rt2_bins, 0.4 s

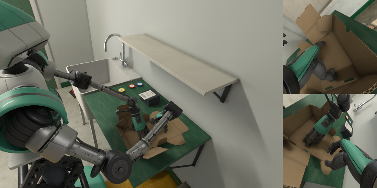R 545 -218 134, 16 -18 -97, 10 98 -17, 27, tips 15 26 124, 24 67 125, 6 68 125, -10 40 67, -21 39 60. L 461 -84 -3, 2 9 -100, 4 99 9, 96, tips 16 -15 107, 27 -142 98, 3 -156 98, -18 -144 100, -38 -123 85. Base. Camera 99 -642 807, 45 67 -59, 84 -53 5

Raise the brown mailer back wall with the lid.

0 128 127 120 128 127 126 183 128 128 128 128 128 128 128 128 128 128 128 128 128 128 128 128 128 128 128 128 128 0 128 128 128 127 122 120 138 122 124 129 121 120 128 128 128 128 128 128
